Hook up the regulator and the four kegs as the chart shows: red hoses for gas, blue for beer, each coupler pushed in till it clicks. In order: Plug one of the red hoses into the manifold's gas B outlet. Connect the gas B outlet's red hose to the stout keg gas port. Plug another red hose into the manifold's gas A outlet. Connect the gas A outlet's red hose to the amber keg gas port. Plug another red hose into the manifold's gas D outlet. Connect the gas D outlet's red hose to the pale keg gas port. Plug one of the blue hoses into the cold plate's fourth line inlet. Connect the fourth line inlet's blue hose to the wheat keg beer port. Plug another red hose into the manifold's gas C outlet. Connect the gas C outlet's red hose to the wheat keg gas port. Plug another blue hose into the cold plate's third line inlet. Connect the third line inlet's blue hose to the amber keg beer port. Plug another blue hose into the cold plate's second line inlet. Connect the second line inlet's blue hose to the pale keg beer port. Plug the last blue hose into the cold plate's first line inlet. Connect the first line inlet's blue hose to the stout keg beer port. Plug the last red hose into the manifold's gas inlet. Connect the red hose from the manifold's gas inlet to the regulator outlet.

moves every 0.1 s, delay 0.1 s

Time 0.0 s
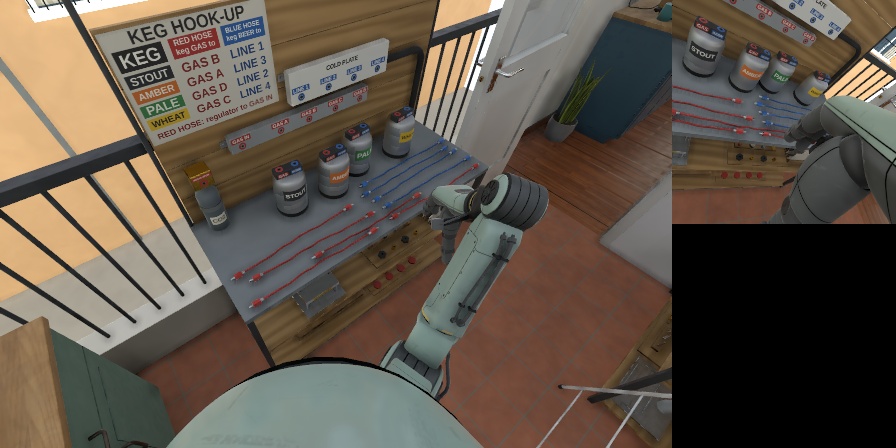C551 R556644362500600500491500600115t519487648i527625649m505626650r484626645e531651287

hold
R492500498502501501500
R481501495504501502500
R468502492507502503500
R457503490509503505500
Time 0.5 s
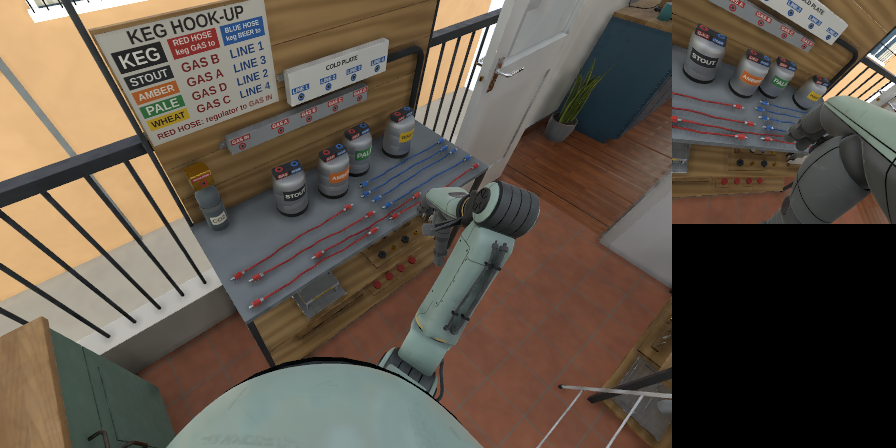C551 R550644360498600505492495600115t519487648i527625649m505626650r484626645e528653284

R451504489510503506500
R450506488509502506500
R451508488507501506500
R451510489505500507500
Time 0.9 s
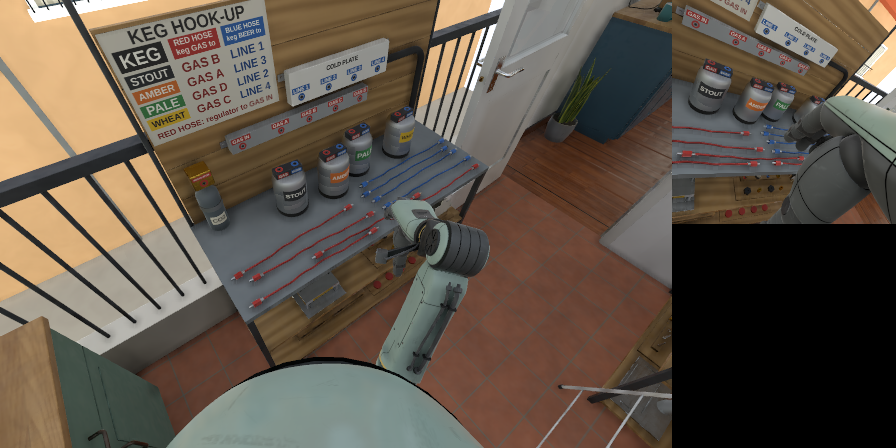C551 R529646356491598519497481598115t519487648i527625649m505626650r484626645e514662271

R452513490503500508500
R453515490502499508500
R453517489500498507500
R454520489499498507500
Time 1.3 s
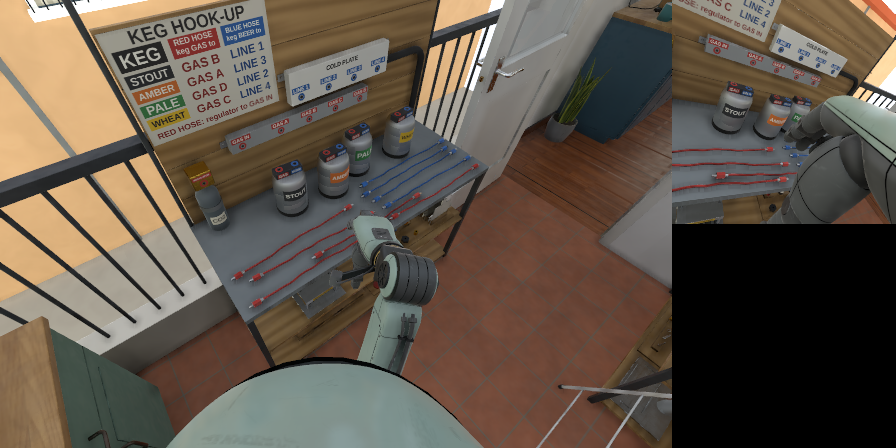C551 R507652351480595523499477597115t519487648i527625649m505626650r484626645e503666255

R455522490498498506500
R457524491498497506500
R458526491497497505500
R458528491496497505500
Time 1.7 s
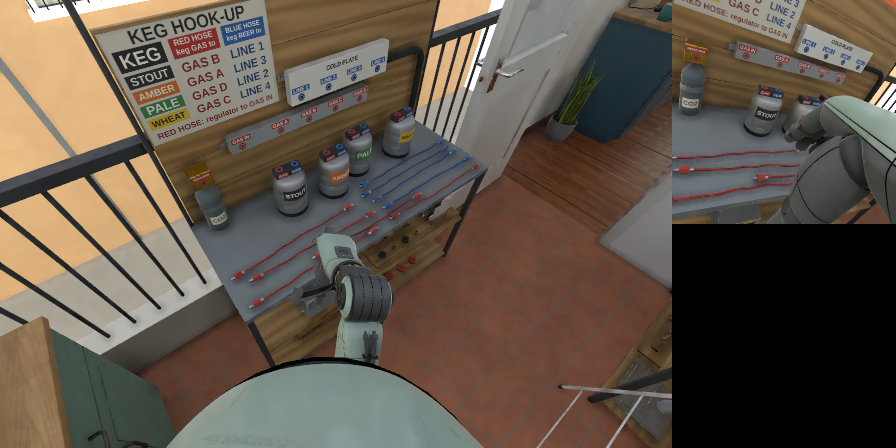C551 R487662347471594519498480598115t519487648i527625649m505626650r484626645e498667240

R458530491495497504500
R459530492495497503500
R460531492495498502500
R461532492494498501500
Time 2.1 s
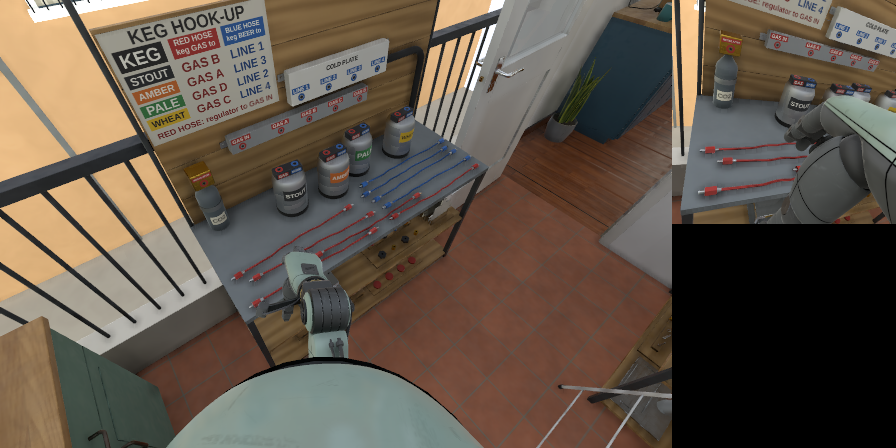C551 R468675342467594510495487599115t519487648i527625649m505626650r484626645e499666231

R462532492493498501500
R464531493493498501500
R470525495495498500500
R479518496497498500500
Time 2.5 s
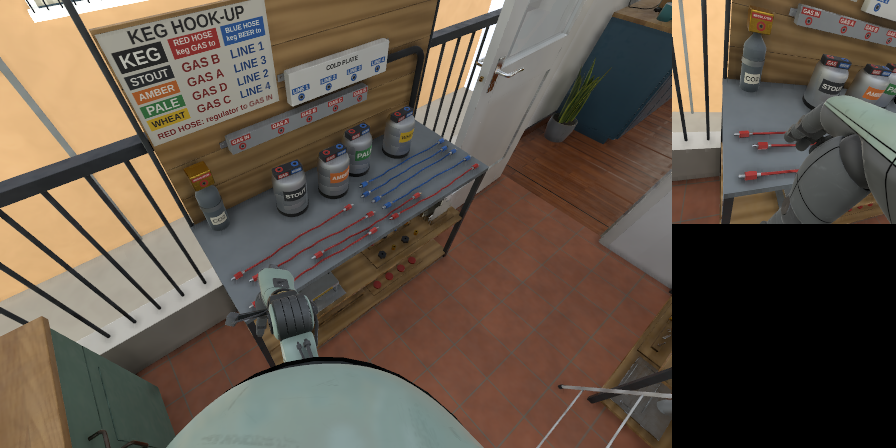C551 R451689338466594499492498600115t519487648i527625649m505626650r484626645e502666231

R489510498498499501500
hold
R499500500
hold
R500500500
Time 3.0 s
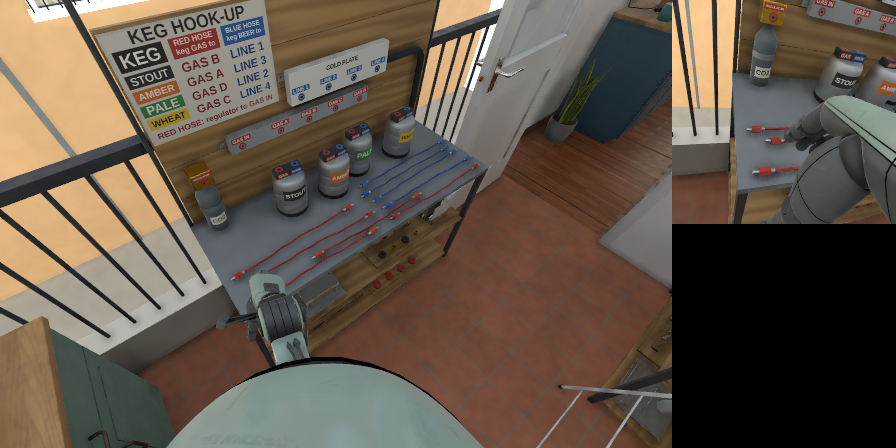C551 R447692337466594497491500600115t519487648i527625649m505626650r484626645e502666232

B500500497
B500500491
B500500481
B500500472
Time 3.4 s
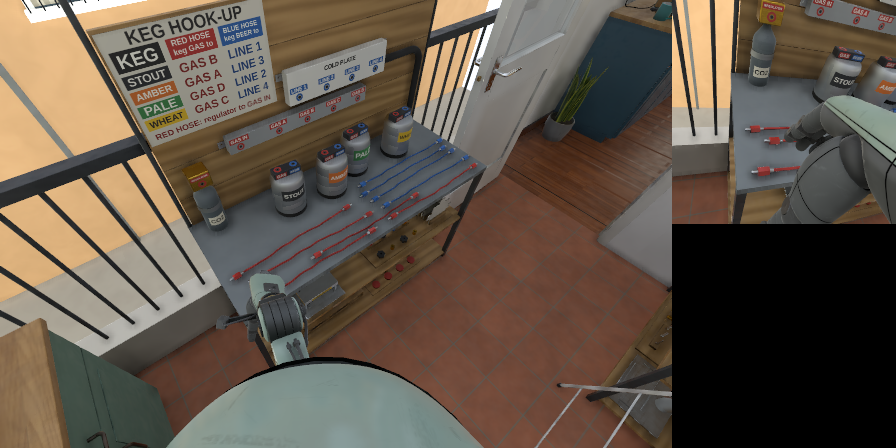C551 R447693337466594497491500600115t519487648i527625649m505626650r484626645e503666232

R501500501 B500500464
B500500456
R501500500 B500500450
B500500445
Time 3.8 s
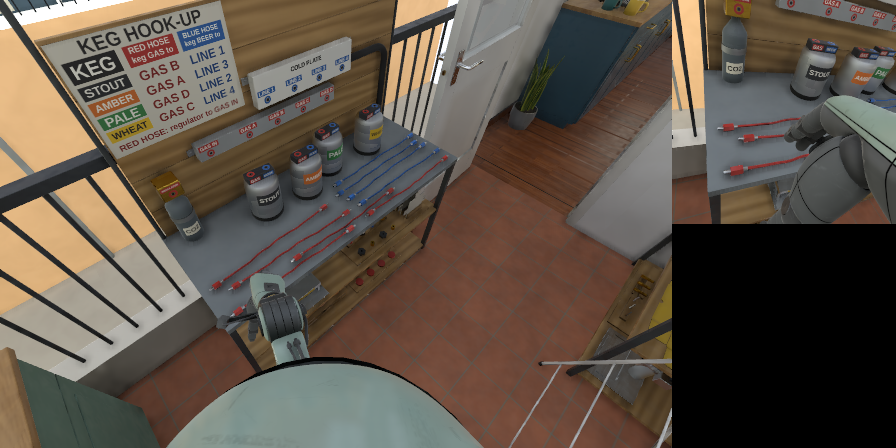C551 R447693337466594497491500600115t519487648i527625649m505626650r484626645e502666232

B500500441
B500500437
B500500436
B500500437
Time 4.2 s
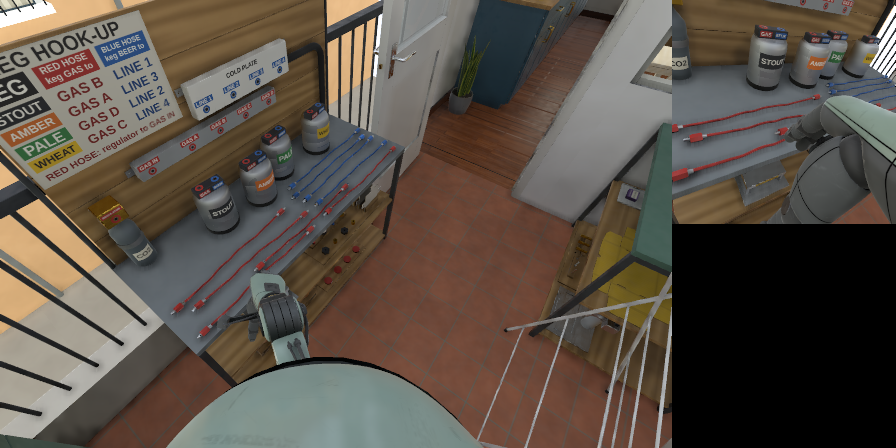C551 R447693337466594497491500600115t519487648i527625649m505626650r484626645e502666232

B500500438
B500500441
B500500445
B500500450
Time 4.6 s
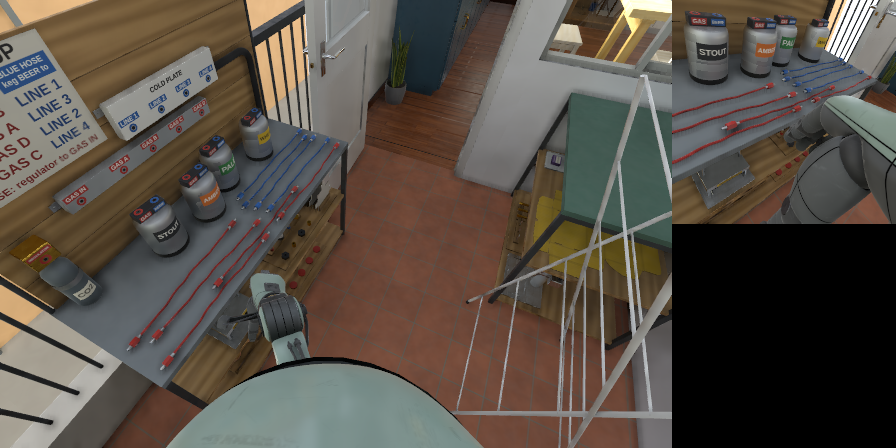C551 R447693337466594497491500600115t519487648i527625649m505626650r484626645e502666232

B500500457
B500500464
B500500473
B500500481
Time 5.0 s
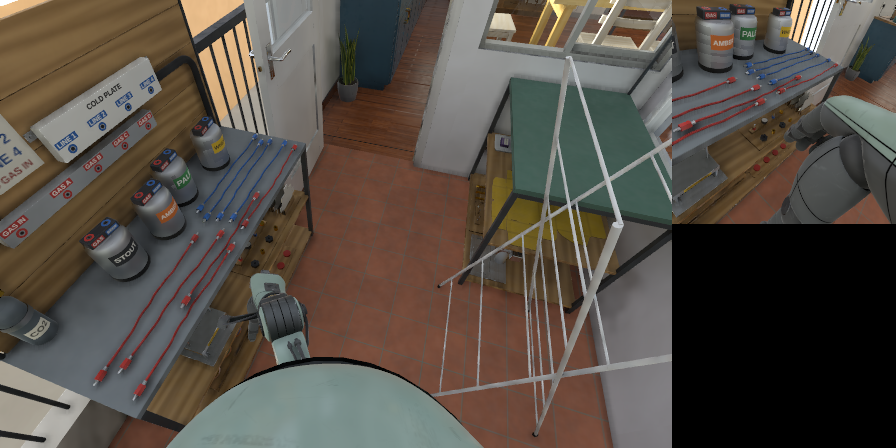C551 R447693337466594497491500600115t519487648i527625649m505626650r484626645e502666232

R499500500 B500500491
B502500498
B506500501
B512500501
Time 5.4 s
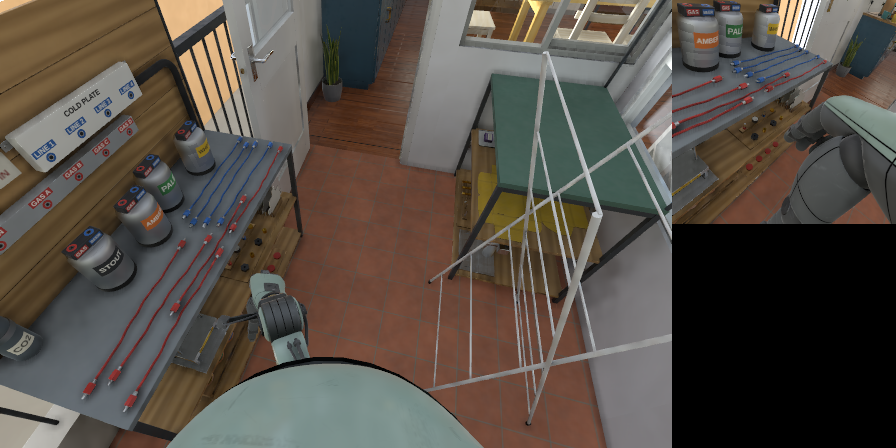C551 R447693337466594497491500600115t519487648i527625649m505626650r484626645e502666233

B518500500
B523500500
B529500500
R500500500 B534500500
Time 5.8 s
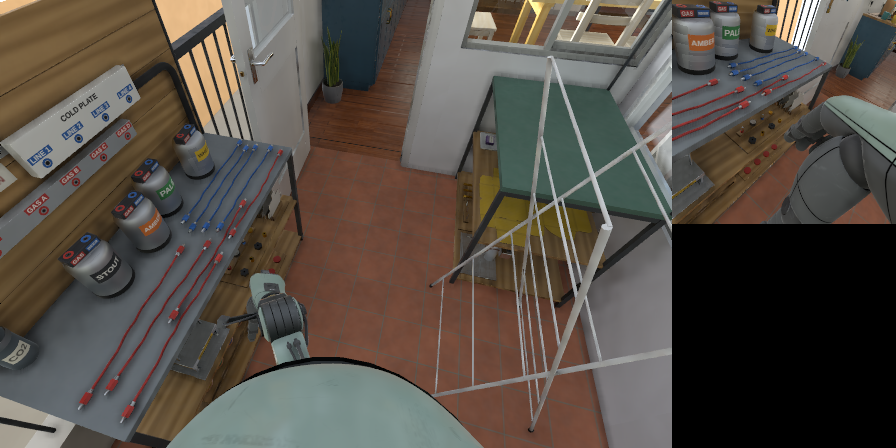C551 R447693337466594497491500600115t519487648i527625649m505626650r484626645e502666233

B539500500
B543500500
B548500500
B552500500
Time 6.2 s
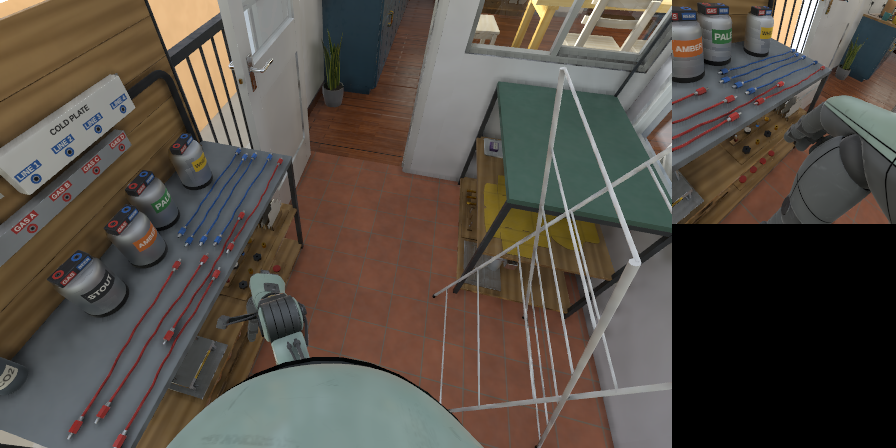C551 R447692337466594497491500600115t519487648i527625649m505626650r484626645e503666233

B555500501
B557500501
B560500500
B562500500
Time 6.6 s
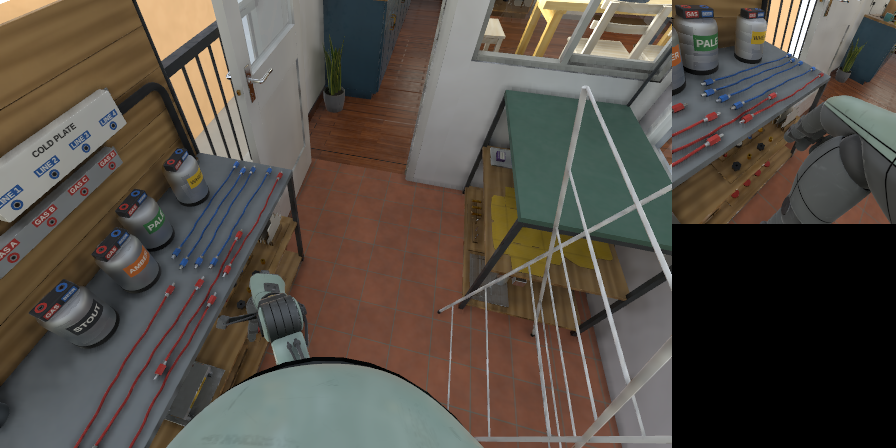C551 R447692337466594497491500600115t519487648i527625649m505626650r484626645e503666232

B563500500
B564500500
B564500500
B563500500
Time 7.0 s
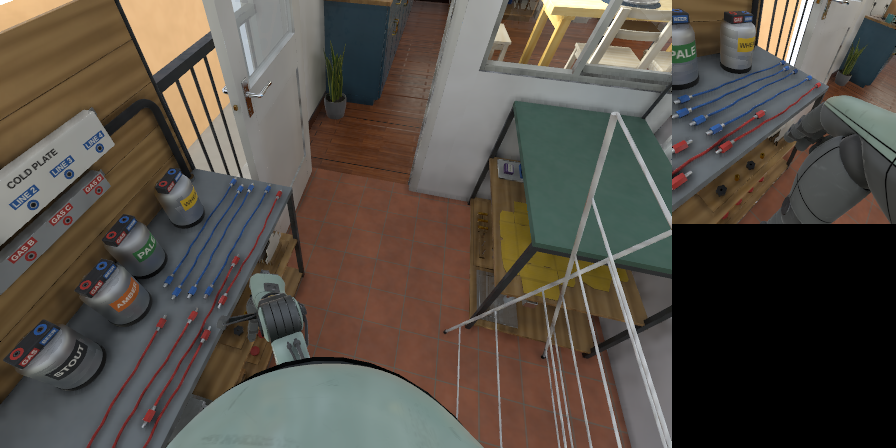C551 R447693337466594497491500600115t519487648i527625649m505626650r484626645e503666232

B562500500
B562500500
B559500500
B557500500
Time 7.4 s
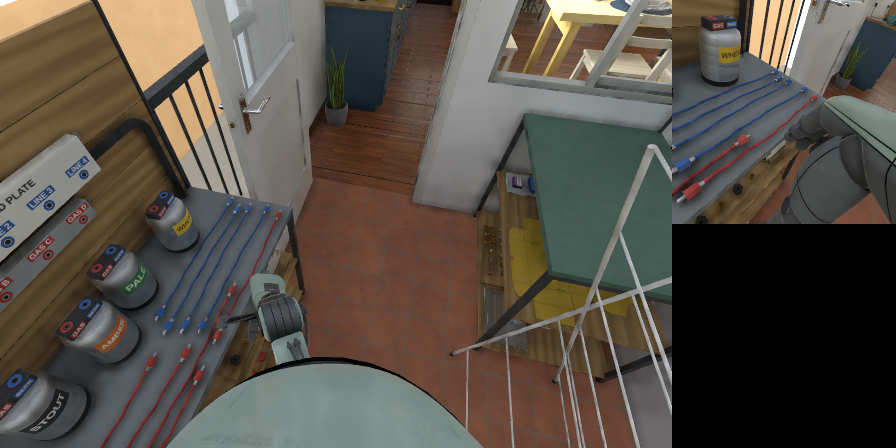C551 R447693337466594497491500600115t519487648i527625649m505626650r484626645e502666232

B554500500
B550500500
B546500500
B541500500
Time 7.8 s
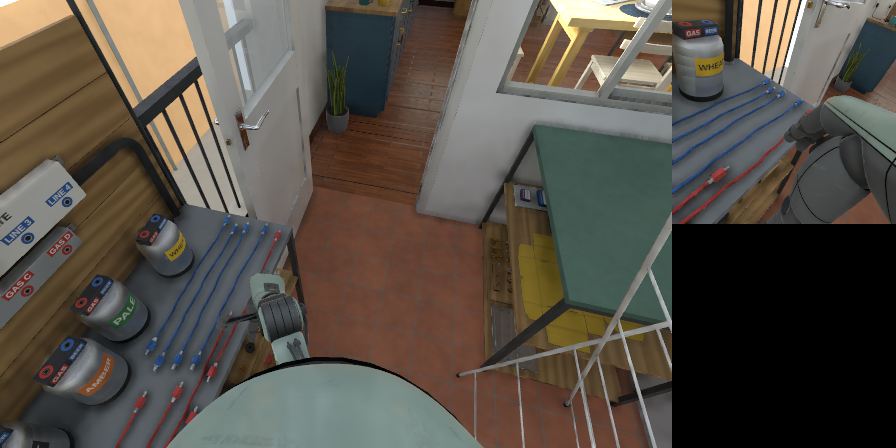C551 R447693337466594497491500600115t519487648i527625649m505626650r484626645e503666232

B537500500
B532500500
B526500500
B521500500
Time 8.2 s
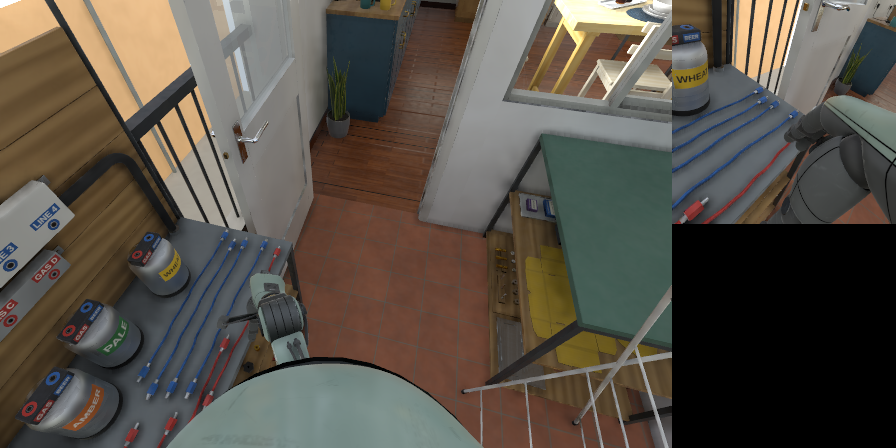C551 R447693337466594497491500600115t519487648i527625649m505626650r484626645e503666232

B515500500
B509500500
hold
B501500503
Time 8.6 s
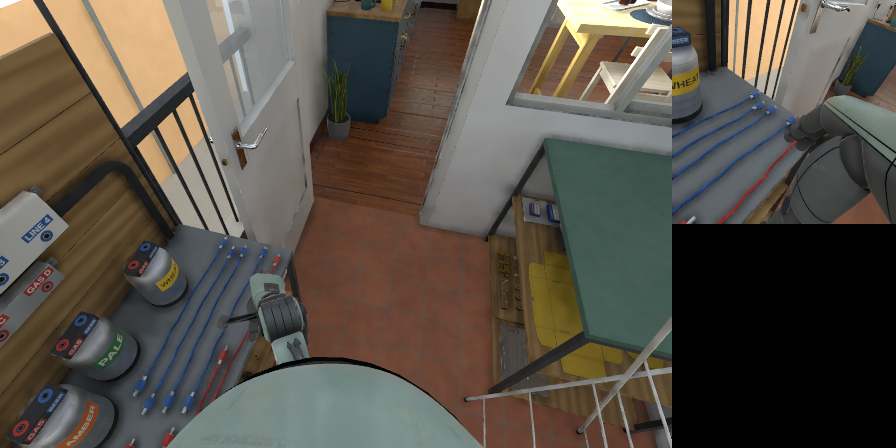C551 R447693337466594497491500600115t519487648i527625649m505626650r484626645e503666232

B500500509
B500500516
B500500522
R499500500 B500500527
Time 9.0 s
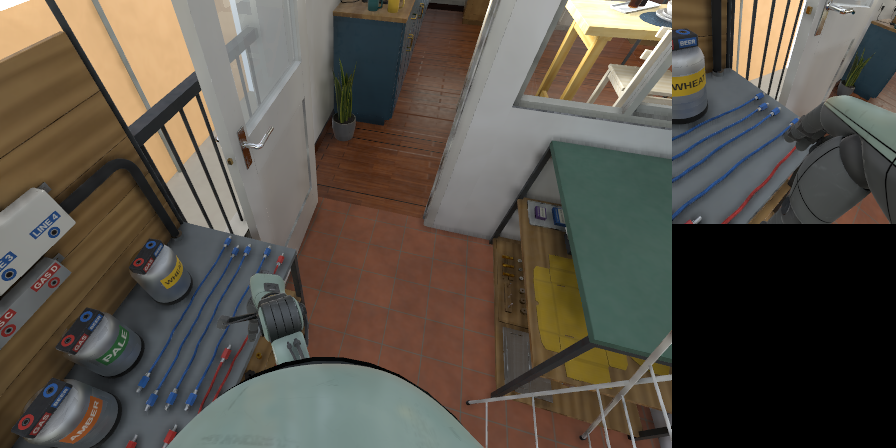C551 R447692337466594497491500600115t519487648i527625649m505626650r484626645e502666232

B500500533
B500500539
B500500544
R499500500 B500500548
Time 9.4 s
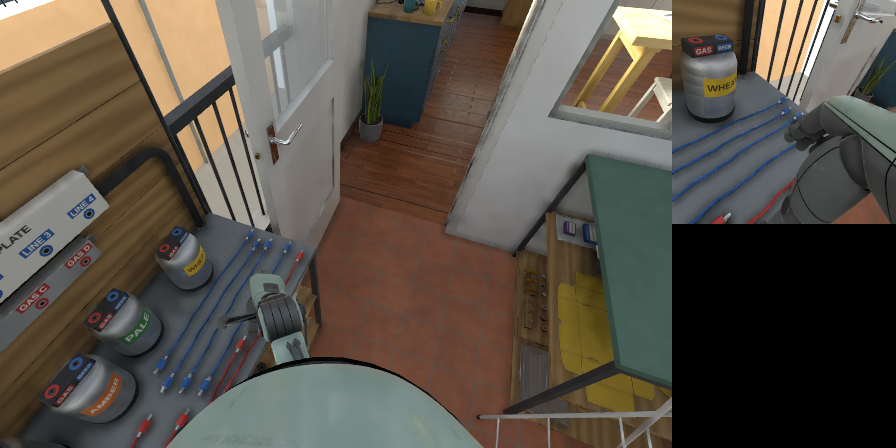C551 R447692337466594497491500600115t519487648i527625649m505626650r484626645e502666232

B500500552
B500500556
B500500559
B500500562
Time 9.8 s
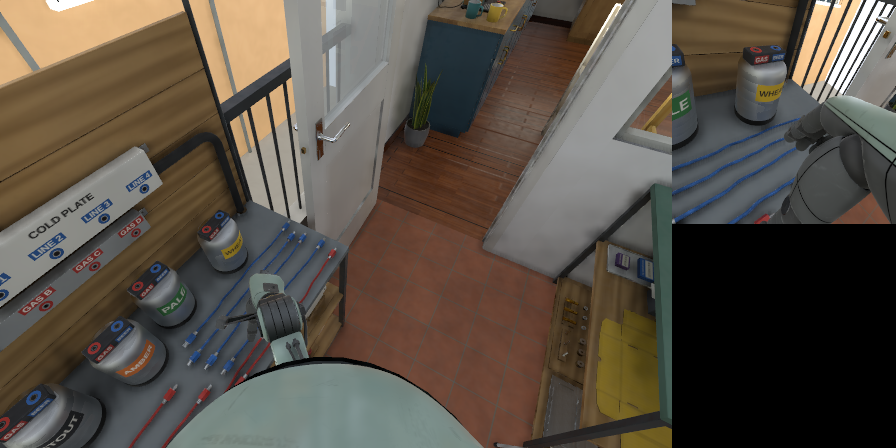C551 R446692337466594497491500600115t519487648i527625649m505626650r484626645e503666232

B500500565
B500500566
B500500566
B500500567
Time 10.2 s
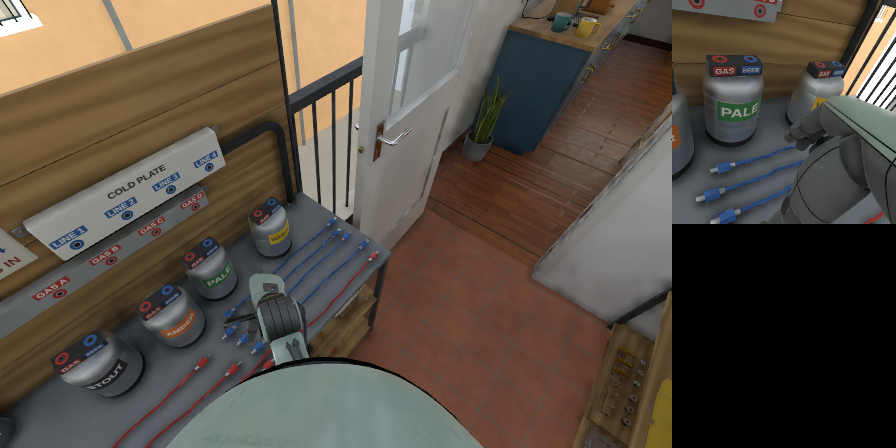C551 R446693337466594497491500600115t519487648i527625649m505626650r484626645e503666232

B500500567
B500500567
B500500566
B500500564
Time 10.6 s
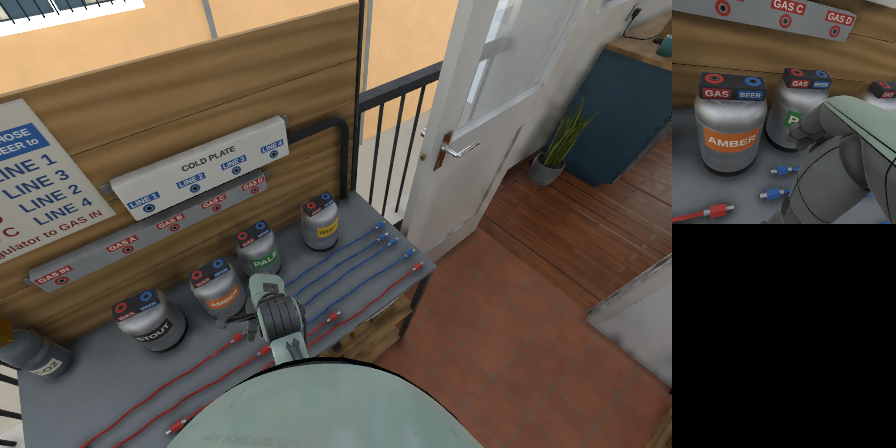C551 R446692337466594497491500600115t519487648i527625649m505626650r484626645e503666232

B500500561
B500500558
B500500555
B500500551
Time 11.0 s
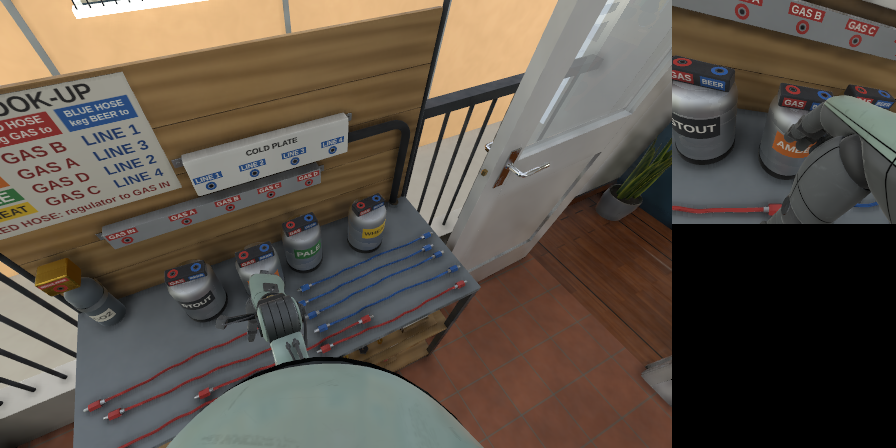C551 R446692337466594497491500600115t519487648i527625649m505626650r484626645e503666232

B500500547
B500500542
B500500537
B500500532
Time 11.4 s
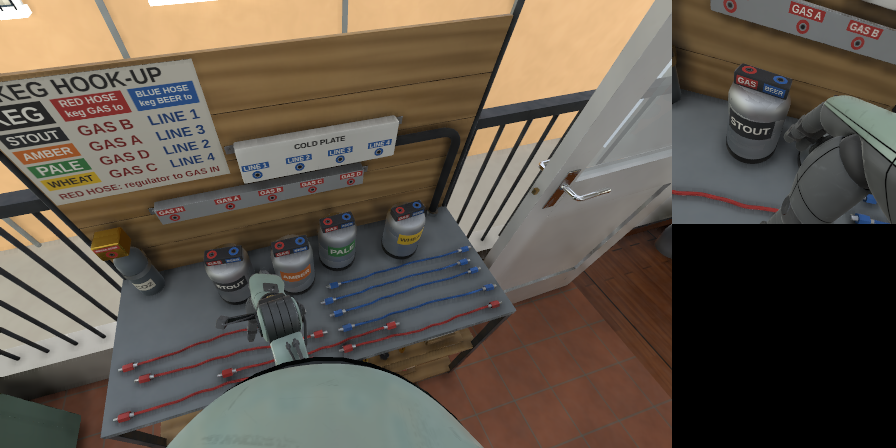C551 R446692337466594497491500600115t519487648i527625649m505626650r484626645e503666232

B500500526
R501500500 B500500519
B500500513
B500500507
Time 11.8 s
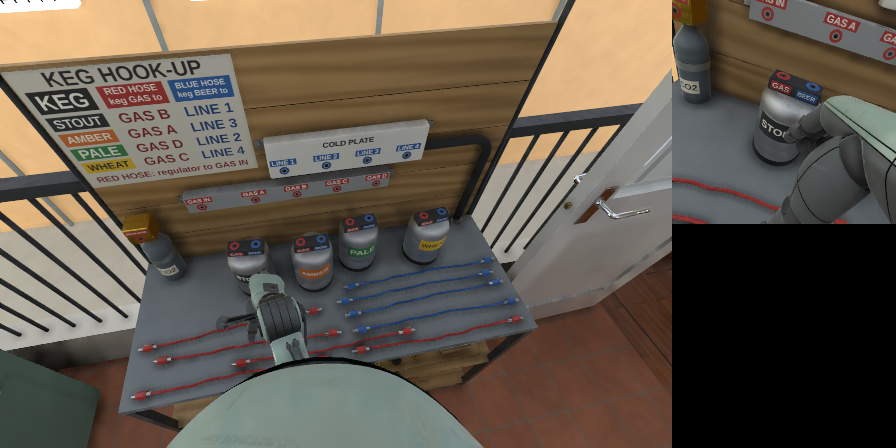C551 R447693337466594497491500600115t519487648i527625649m505626650r484626645e503666232

hold
hold
hold
Ri499500500m500494500r500499500
Ri496500500m500466495r500479501
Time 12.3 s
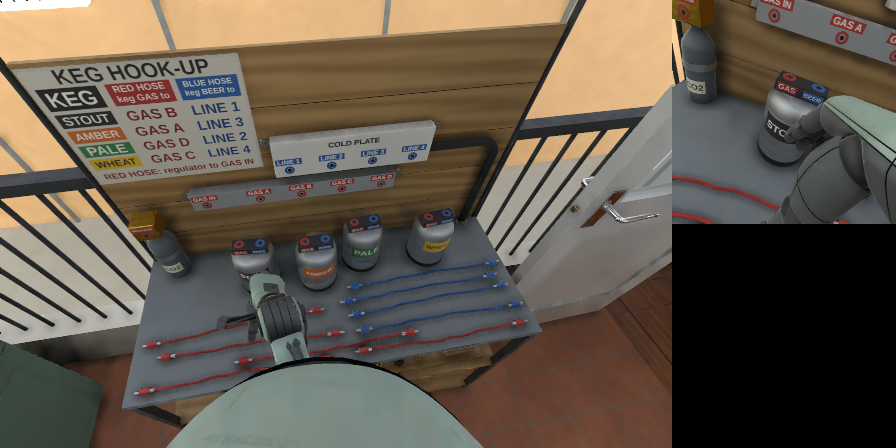C551 R447693337466594497491500600115t519487648i527625649m505626650r484626645e503666232

Ri494500500m501437471r500444487
Ri494500499m502439450r502426452
Rm503464448r503448440
Rm502488468r503479453
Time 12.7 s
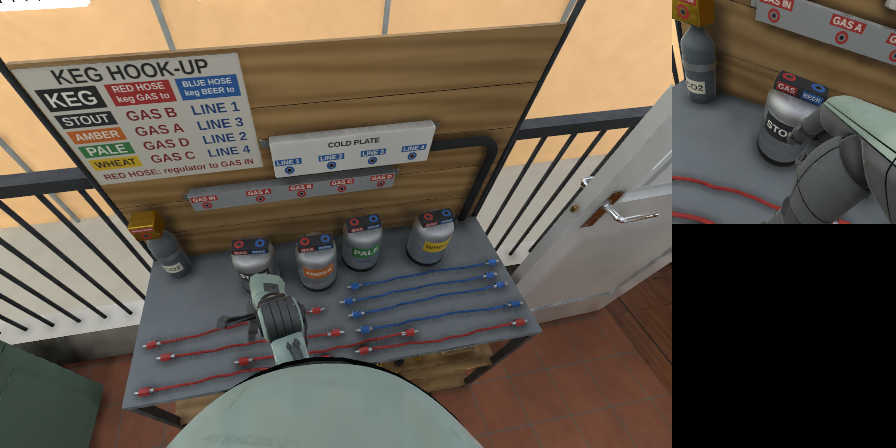C551 R447693337466594497491500600084t519487647i521623649m507558611r485556616e503666232

Rr501499479
Rm500499496r500500491
R498500499t500501500i499500500
R490497495500499501500t500504501i499497500
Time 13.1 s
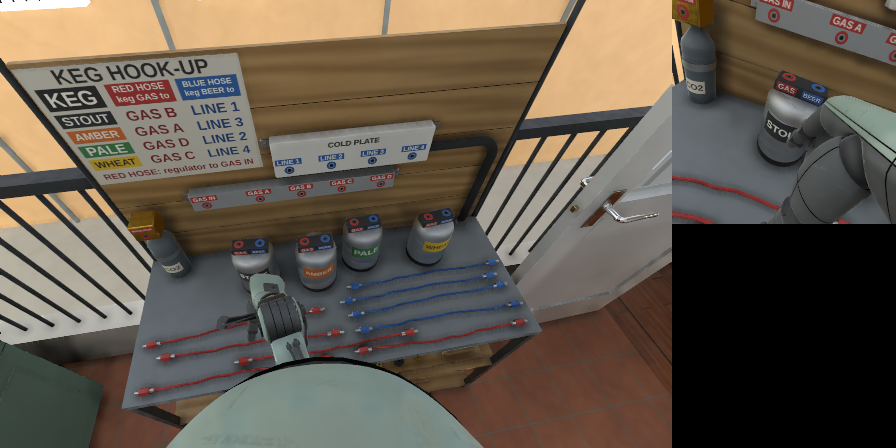C551 R447693337466594497491500600080t520487648i520620650m508552590r486549581e503666232

R480494489499497502500t500508501i500494500
R469492483499495504500t500510501i500491500
R460491479499494505500t500511500i500490499
R456494476499494505500t500510500i500490500
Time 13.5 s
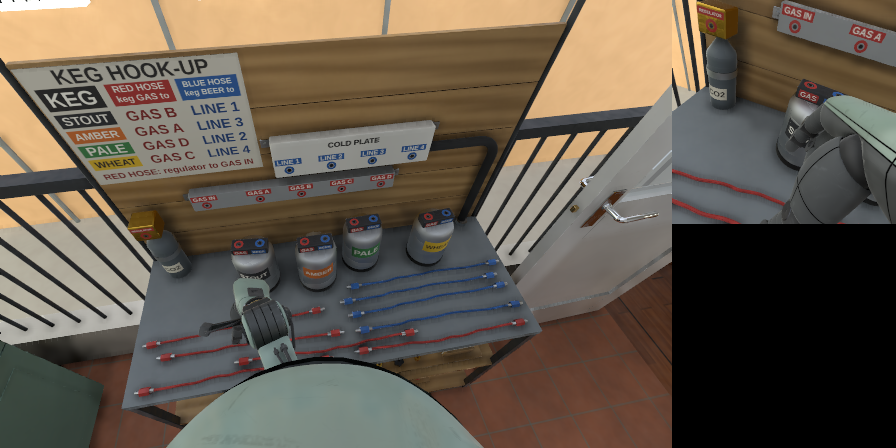C551 R436690331462592494485500599066t520497649i520611650m508553589r486548580e504666233

R454498476498494506500t500511500i500490496
R455505476498494506500t500510499i500490490
R455511477498493506500t500510493i501490485
R457517477498493506500t501511486i502491485
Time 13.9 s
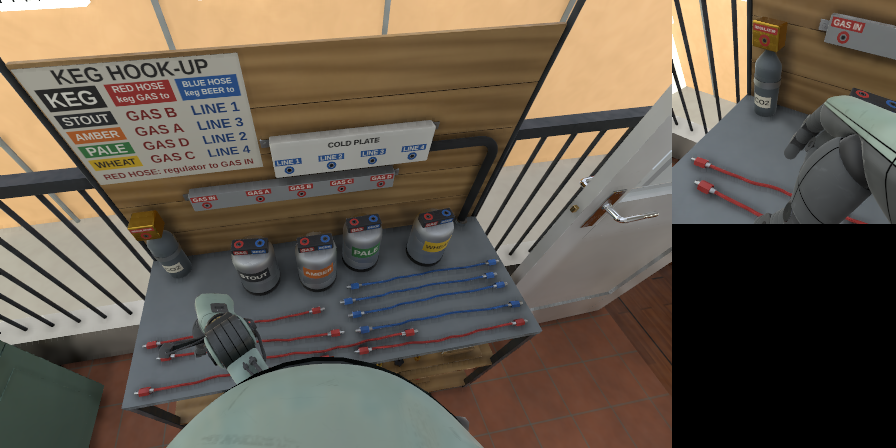C551 R415690320456589489476501597045t520510648i520596643m508553589r486548580e505666235

R459523478499494506500t501510483i502491490
R461528479499495506500t502508486i502490495
R462530480499496505500t501508493i501491499
R464533481499496504500t501509497i501495500
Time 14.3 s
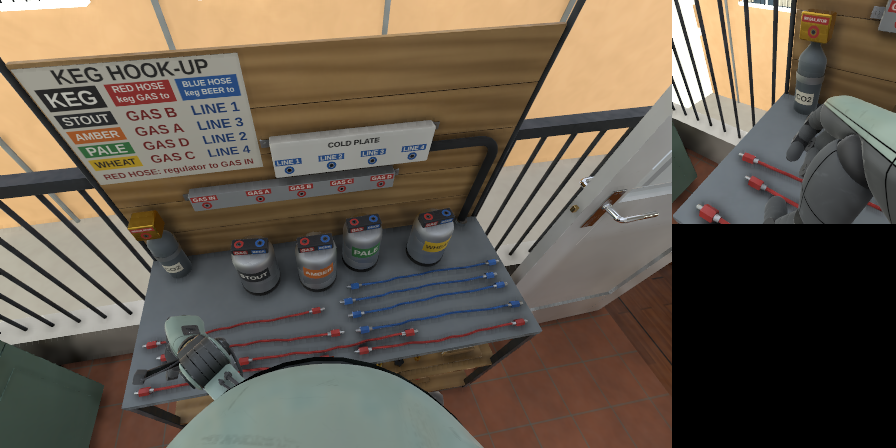C551 R397701310451586483468501595026t522523630i522584630m508552589r486548580e505666238

R467535483499497504500t500505501i500499500
R473538486499498503500t500504498i501494497m500500498r500500498
R480538490500498502500t500495500i500498500m500500501r501500500
R489535494t500498500m500500501r500500501
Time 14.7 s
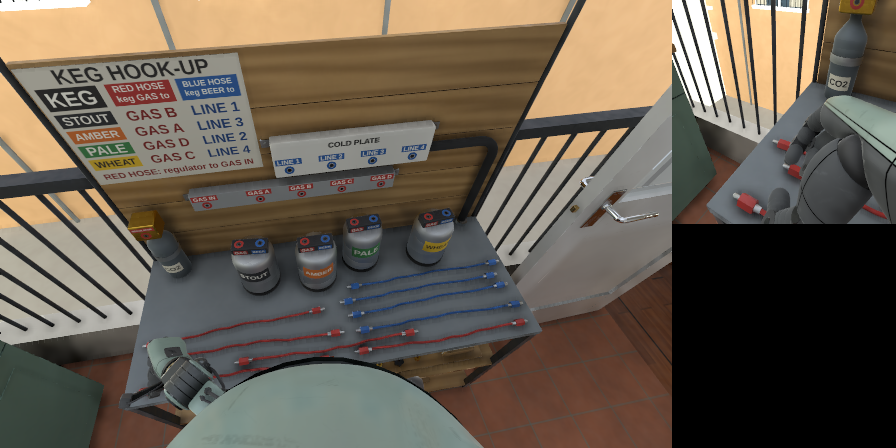C551 R383717302449583479464500593016t522530629i523579629m508552588r486548579e501667242

R496530498500500501500t500502500r500500501
R500518500t500505500
Rt500505500
Rt501506498i501493497m500500498r500500498
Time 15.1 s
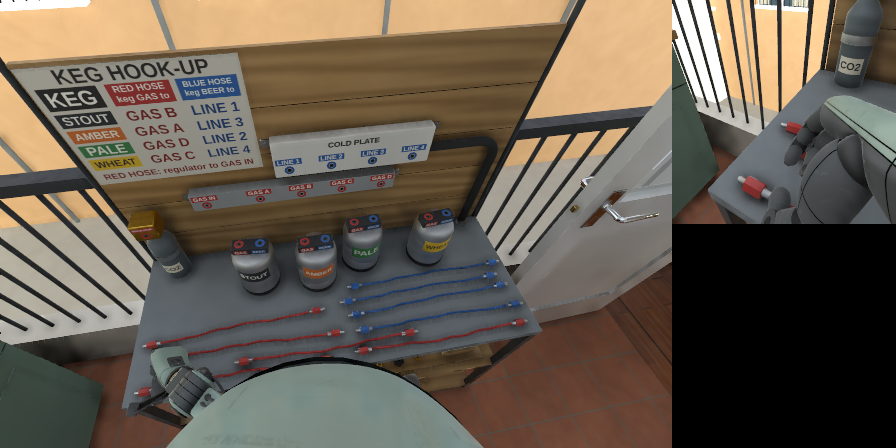C551 R381727301448583479463500593016t522531629i523579630m508552590r487548580e499667243

R500500500t500501500i500501500m501500500r500500501
R499501500t500501500m500500501r500500501
R494506497500501500500m500500501r500500501
R488512495i500501500
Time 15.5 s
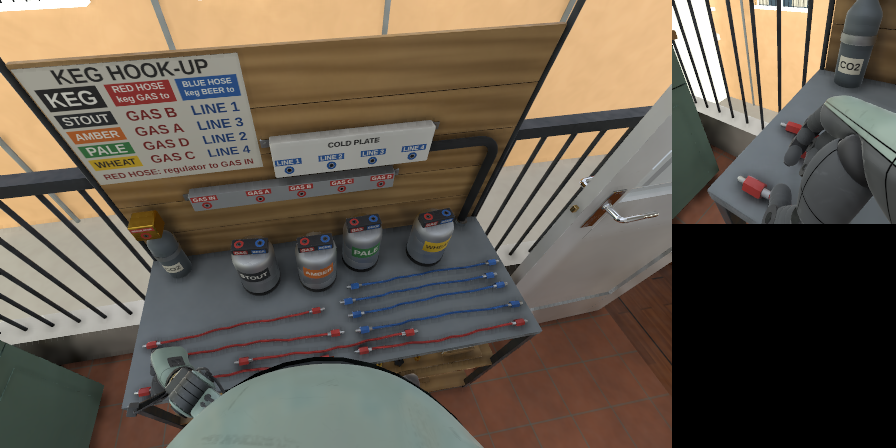C551 R381727301448583480463500593013t522534629i523579630m508552590r487548580e498667244

R484516493500501500500t500499500
R483517493500502500500
R488517495
R493515497500501500500
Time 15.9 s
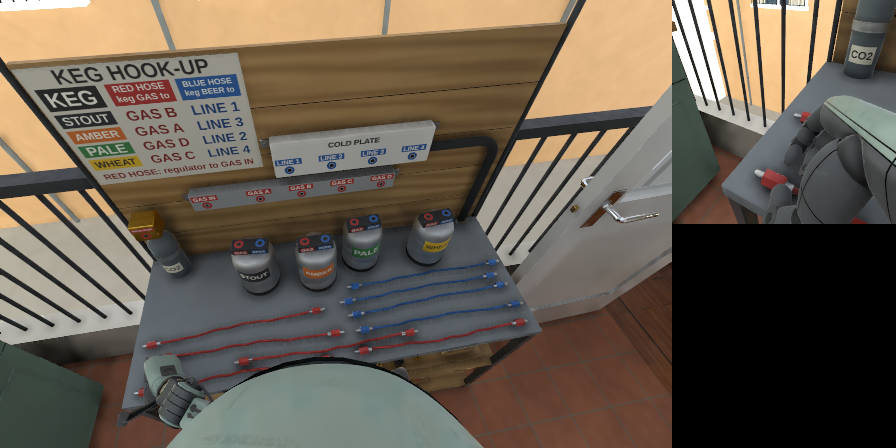C551 R374735298447583481466500594014t522533629i523580630m508552590r487548580e494666246

R498513498
R500511500
R500509500
hold
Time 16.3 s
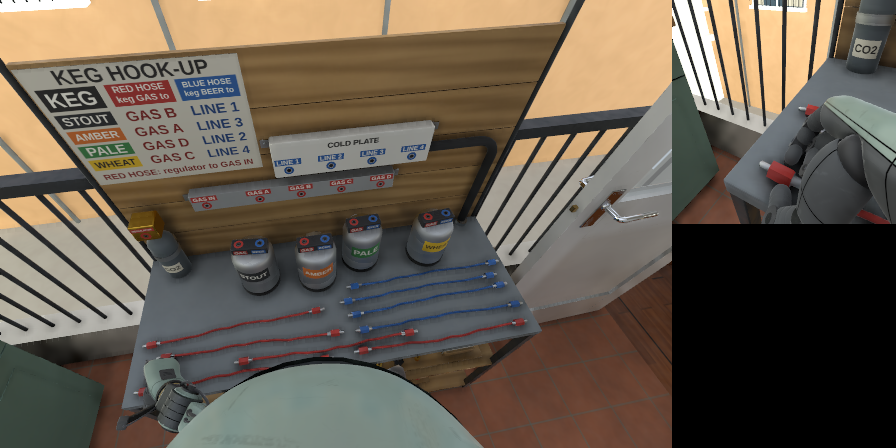C551 R372738298447583482466499594014t522533629i523580630m508552590r486548579e490666248

hold
Rt500503500i500497500
R501508499t499505500i500496500
Ri500496500
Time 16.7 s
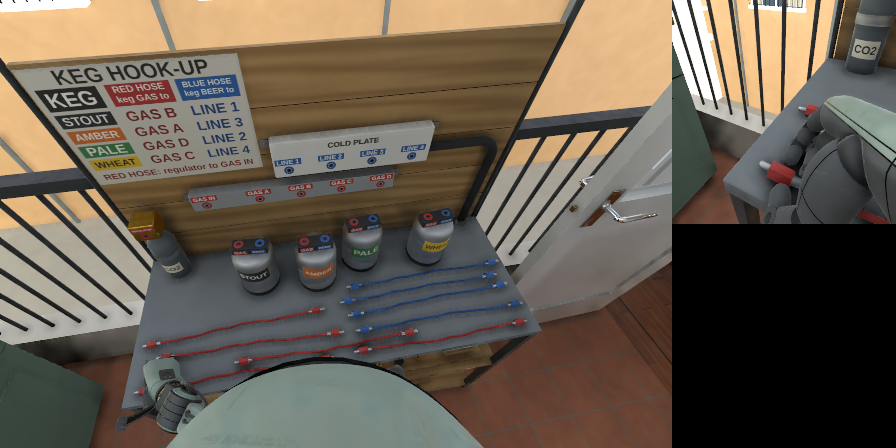C551 R372738298448583483466499594012t523534628i523578630m508552590r486548579e490666248

Ri500496500
Ri500496500
Rt499499500i500498500
Rt500505498i501494497m500500497r500501498
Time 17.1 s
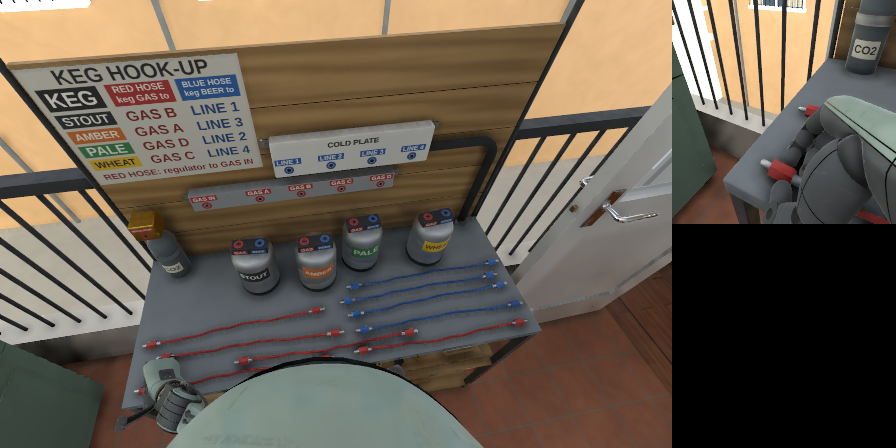C551 R372738298448583483466499594008t523537628i524575631m508552590r486548579e490666248

Rt500510496i502489495m500499496r500500496
Rt501512495i502488494
Ri502489495m500500496r500500496
Rt501512496m500500496
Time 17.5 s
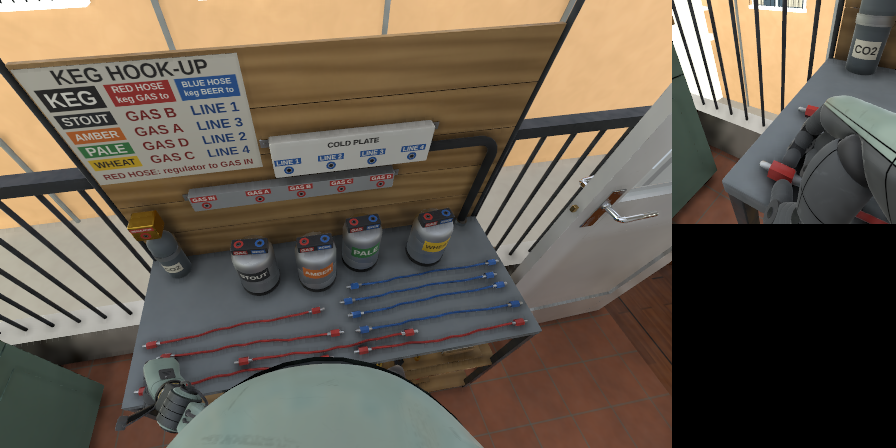C551 R372738299448584482466498594005t523538628i524572629m508551586r486548576e490666247

Rm500500496r500500497
Rm500500496r501501497
hold
R502502498m500500496r500501497
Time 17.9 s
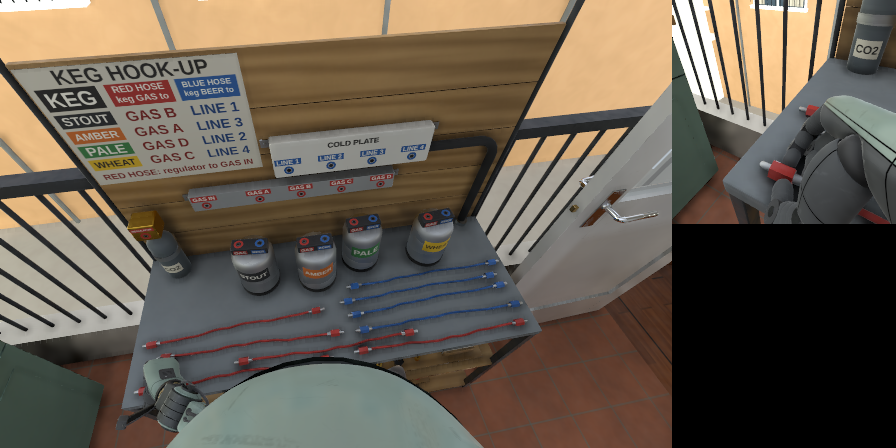C551 R372738298448583482466499594005t522538628i524572629m508552580r486549573e490666248

R502490498499501500500
R502474502501503500500i502489495m500501497r500501497
R504460509503505499500t502510495i502490496r500501497
R508455514505508497500t502512495i502489496m500502499
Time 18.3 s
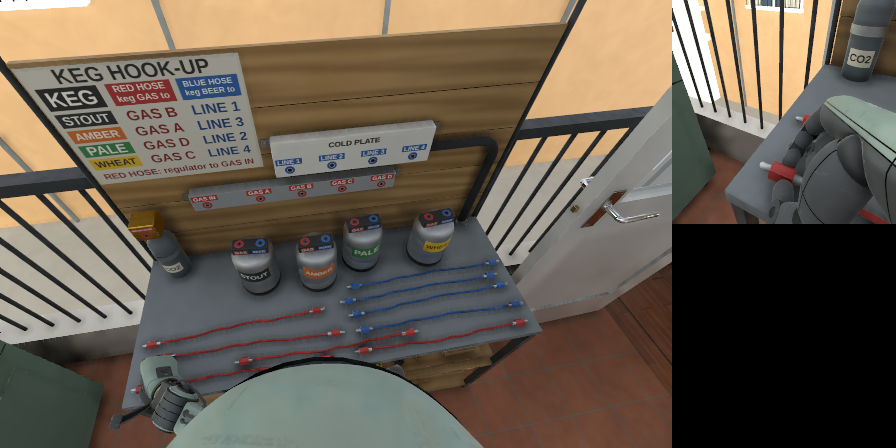C551 R373731299448584484469498595005t521538628i524572629m508552577r486550569e492666246

R510454517507510496500r500501498
R510453519509512496500
R509453520509512496500r500501500
R509453520509512495500
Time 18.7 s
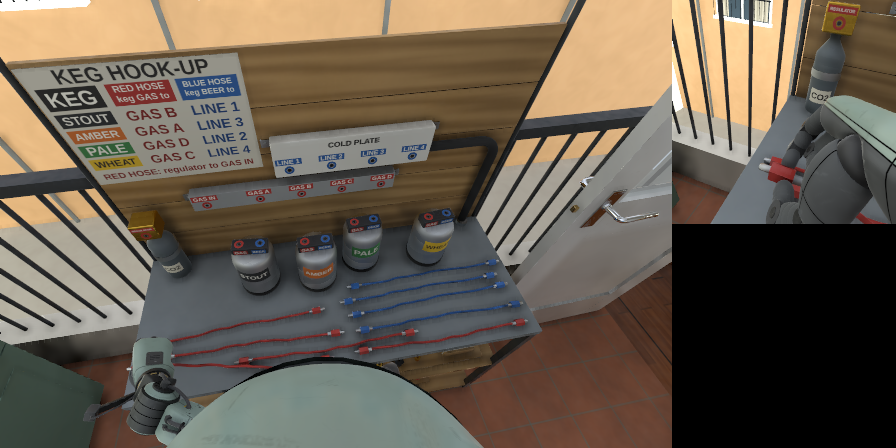C551 R378710308451587502484489598005t521538628i524572630m508554576r486551567e495667245

R509453520508512495500
R509453520508512496500
R509453520508512496500
R509453520508512495500
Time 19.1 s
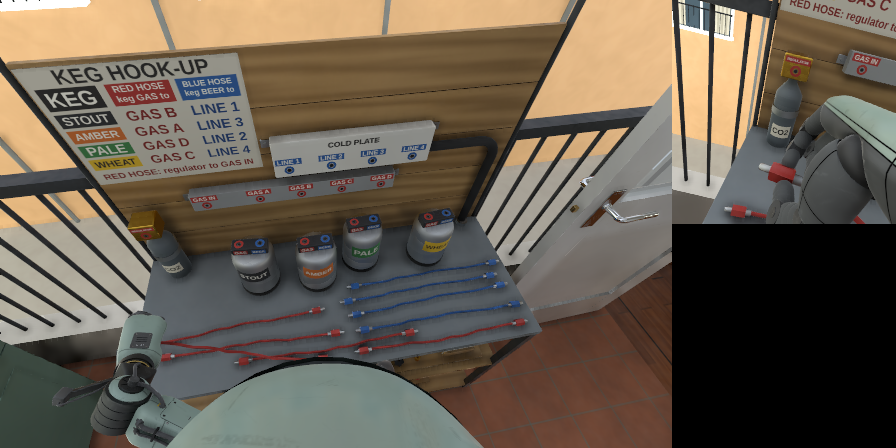C551 R382690317459588521501477597005t521538628i524572630m508554576r486552567e490666247

R509454521507513496500
R509454522507513496500
R509454522506513496500
R509454522506514497500
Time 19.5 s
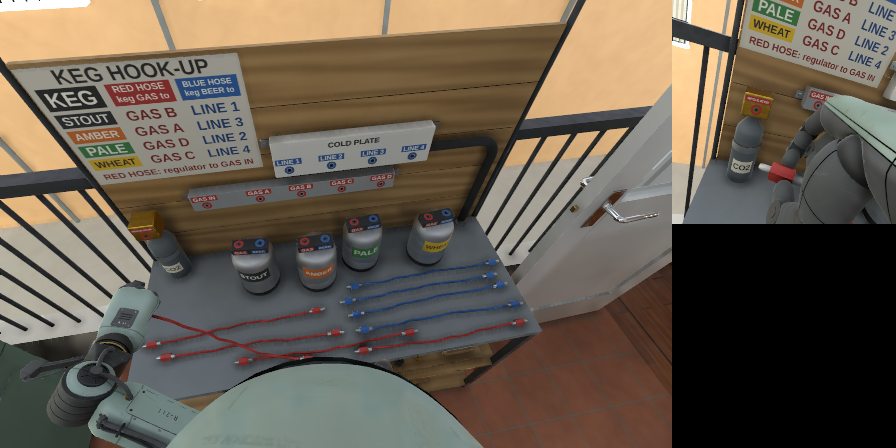C551 R387669327469587538517466593005t521538628i524572630m508554576r486552567e480665250

R509454523506514497500
R508454524505513497500
R508455524505513497500
R509455524506514497500
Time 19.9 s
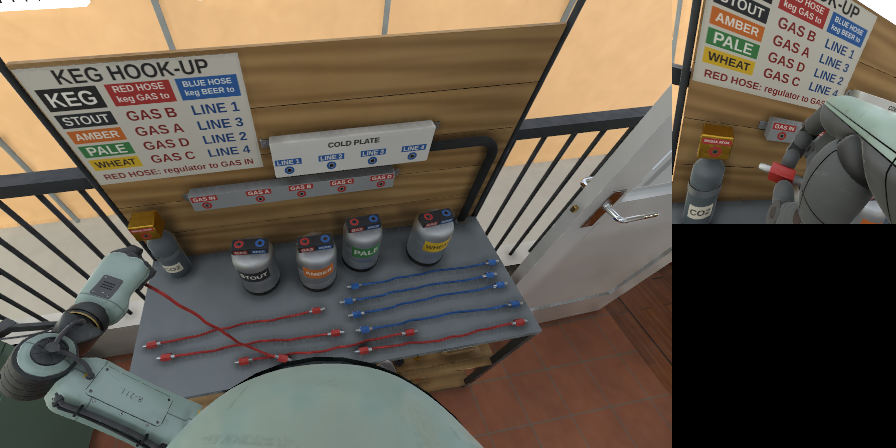C551 R391649338481585550534458584005t521538628i524572630m508554576r486552567e466661256

R509455524506514498500
R513467520504514498500
R522493513503515498500t503508496i501493496m500500499
R528518507502514499500t503507497i501494497
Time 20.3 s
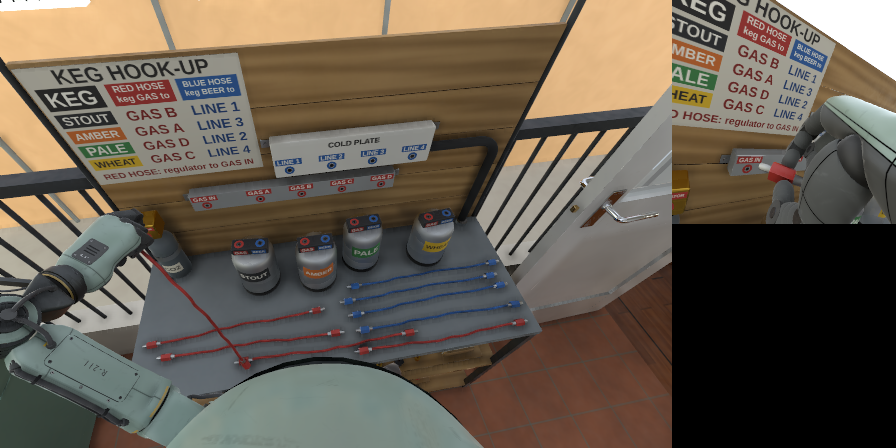C551 R397633348495581558550452572005t521538628i524572630m508554576r486552567e453654263

R530533501501512499500t503508497i501493497
R532540498500511500500t502505498i500496498
R533540499500511500500t502506498
R536536502499510502500i501495498
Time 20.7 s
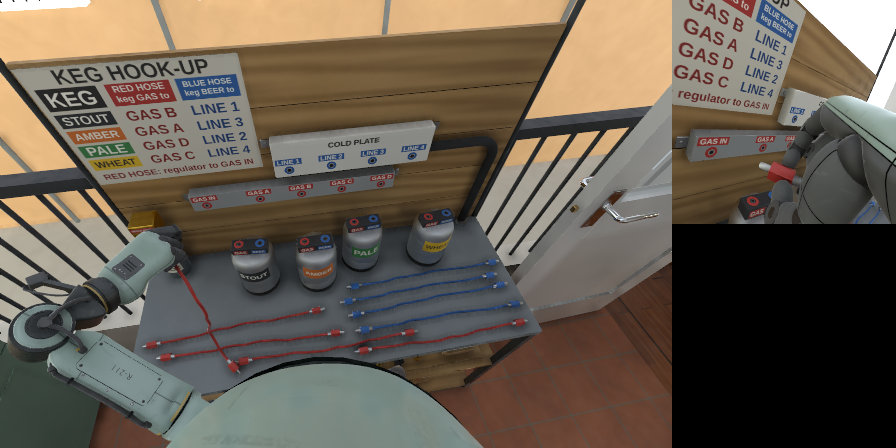C551 R411648348506581559562451561006t522537629i524572630m508554575r486552567e460657262

R540530506497509504500t501507497i501494497
R545522510495509506500t501506498i501495498
R549514513494508508500t501507497i501494497
R550510515493508509500t501509497i501493497
